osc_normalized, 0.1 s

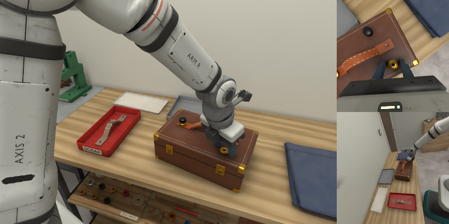R 521 -168 926, 29 -11 -95, -34 -94 1, 42. Camera 58 -292 1355, 68 48 -56, 56 -83 -1

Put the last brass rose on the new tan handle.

[0.000, 0.000, 0.002, 0.006, -0.003, 0.000, 0.96]
